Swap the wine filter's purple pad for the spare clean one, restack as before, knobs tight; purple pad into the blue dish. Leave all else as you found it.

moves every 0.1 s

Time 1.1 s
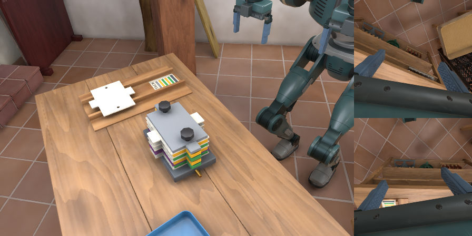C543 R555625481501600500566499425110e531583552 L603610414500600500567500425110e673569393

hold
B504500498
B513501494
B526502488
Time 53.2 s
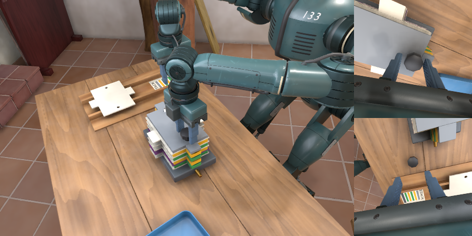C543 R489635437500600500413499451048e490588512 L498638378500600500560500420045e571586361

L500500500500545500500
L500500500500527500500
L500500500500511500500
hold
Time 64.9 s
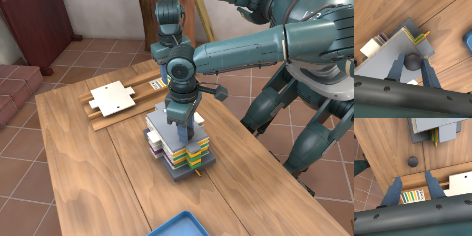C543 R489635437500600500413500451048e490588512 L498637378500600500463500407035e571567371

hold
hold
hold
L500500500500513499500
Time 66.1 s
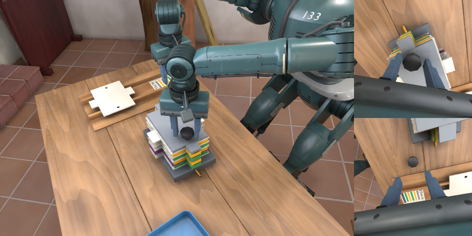C543 R489635437500600500413499451048e490588512 L498637378500600500403500526045e571574366

L500500500500557499500e499505498
L500500500500557500500
L500500500501558500500
L500501500500558500500
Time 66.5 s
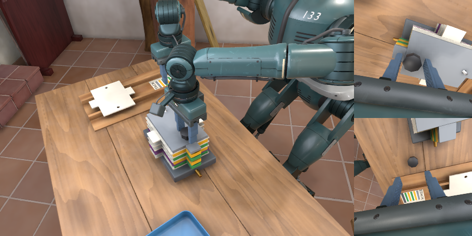C543 R489635437500600500413499451048e490588512 L498637378500600500454500589045e571577364

L499500500500557500500
L500500500500557500500
L500500500500558500500
L500500500500558500500
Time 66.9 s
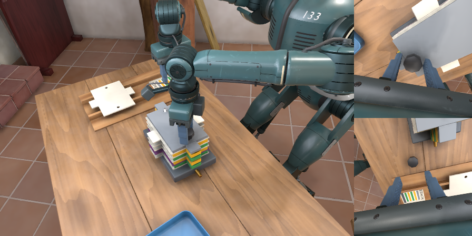C543 R489635437500600500413500451048e490588512 L498637378500600500534500594045e571580363

L500500500500558499500e499503500
L500500500500557499500
L500500500500557500500
L500500500500557500500
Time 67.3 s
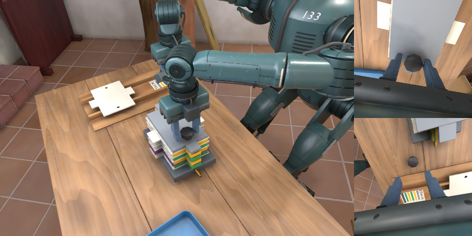C543 R489635437500600500413500451048e490588512 L498637378500600500592500538045e571582362

L500500500500558500500
L500500500500558500500
L500500500500558499500
L500500500500558499500
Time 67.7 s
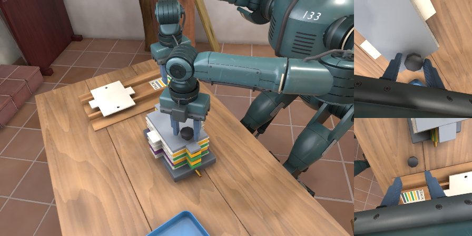C543 R489635437500600500413499451048e490588512 L498637378500600500590500457045e571585361

L500500501500557500500e498502500
L500500500500557500500
L500500500500557500500
L500501500500545500500
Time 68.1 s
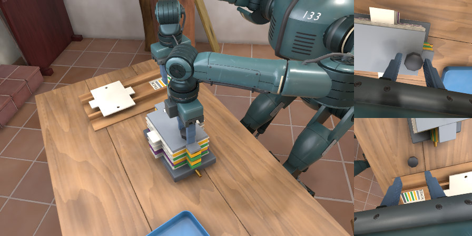C543 R489635437500600500413500451048e490588512 L498637378500600500529500404045e570587361

L500500500500523500500
hold
hold
L500500500500499500460
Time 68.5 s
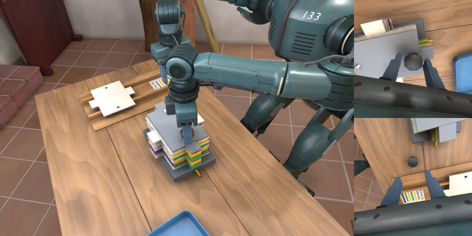C543 R489635437500600500413499451048e490588512 L498637378500600500509500400045e571587361

L500500500500500500460
L500500500500500500461
hold
L500500501500487500500
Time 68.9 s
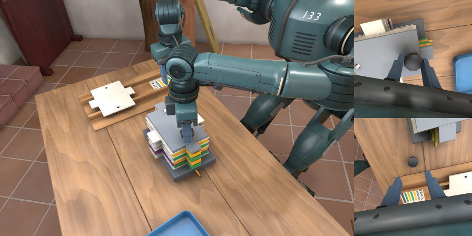C543 R489635437500600500413500451048e490588512 L498637378500600500510500400035e571587361

L500500501500466500500
L500500501500450500500e500494502
L500500501500444500500
L500500501500442500500
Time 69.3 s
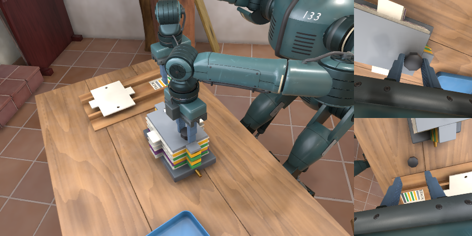C543 R489635437500600500413500451048e490588512 L498637378500600500565500424035e571585361

L499500501500442500500
L499500502500442500500
L499500502500442501500e500493502
L499500502500442501500
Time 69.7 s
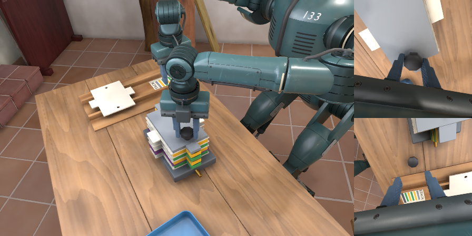C543 R489635437500600500413499451048e490588512 L499637378500600500600500497035e571584362

L498500502500442501500
L498500502500441501500
L498500502500441501500
L497500502500442501500e499491504
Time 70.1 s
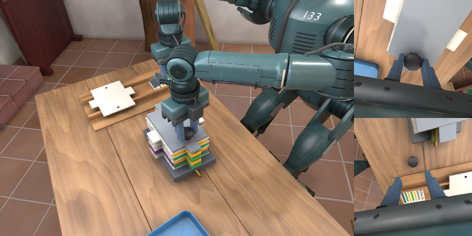C543 R489635437499600500413499451048e490588512 L499637378501600500569499573035e571582362

L497500501499443501500
L497500501499442501500
L497500501499442501500
L497500500499442500500
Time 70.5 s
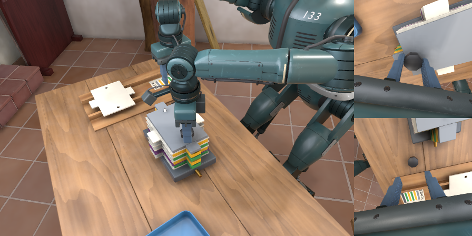C543 R489635437499600500413499451048e490588512 L499637378500600501503499600035e571579363

L497500500499442500500
L497500500499442500500e499490507
L497500499499442500500
L497500499499441500500
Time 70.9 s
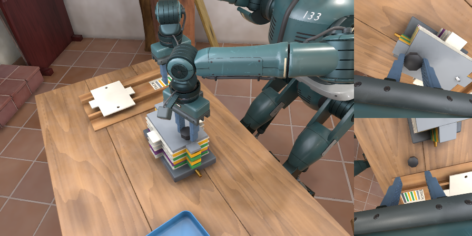C543 R489635437500600500413499451048e490588512 L499637378500600501429499570035e571575365

L497499499499442500500
L498499498499442500500
L498498498499441499500
L498498498499441499500
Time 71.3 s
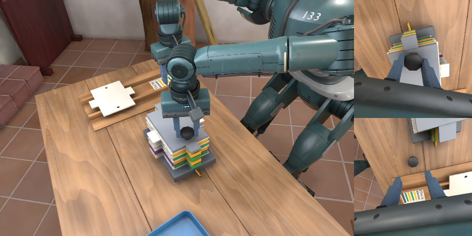C543 R489635437500600500413499451048e490588512 L498637379500600501400500495035e572572367

L499498498499442499500
L499498498499442499500e498488510
L500498498499442499500
L500498498499454499500
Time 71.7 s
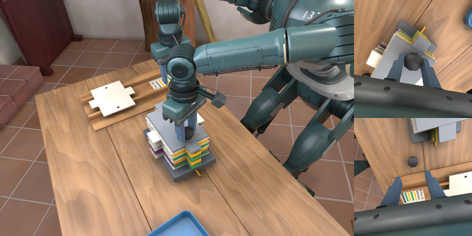C543 R489635437500600500413499451048e490588512 L498637379499600500437500422035e571568370

L500498499500477499500
hold
L500498499
hold
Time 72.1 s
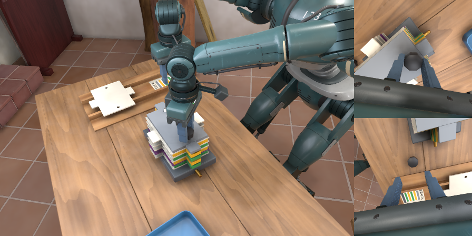C543 R489635437500600500413500451048e490588512 L498637378500600500463500407035e571567371

L500499499500500499510
L500500499
L501501500500507499500
L500502500500519500500
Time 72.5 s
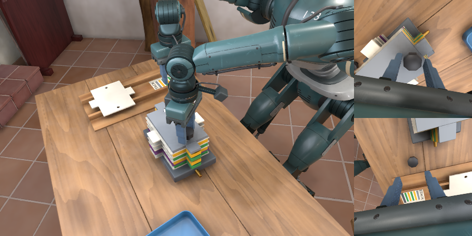C543 R489635437500600500413499451048e490588512 L498637378500600500457500410045e571568371

L500501500500533500500
L500500500500546500500
L500500500500554500500
L500500500500557500500
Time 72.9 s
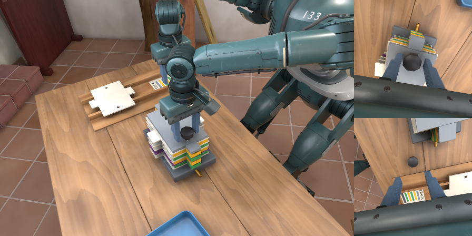C543 R489635437500600500413500451048e490588512 L498637378500600500410500456045e571571368

L500500500500557499500
L500500500500557499500
L500500500500557500500
L500500500500557500500e501505497
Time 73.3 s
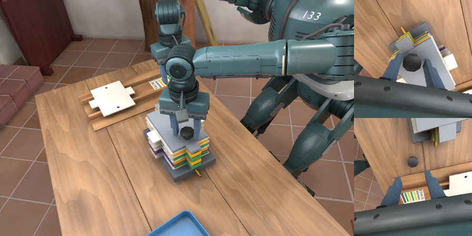C543 R489635437500600500413500451048e490588512 L498637378500600500407500536045e571575366

L500500501500557500500
L500500501500557500500
L500500500500557500500
L500500499500556500500
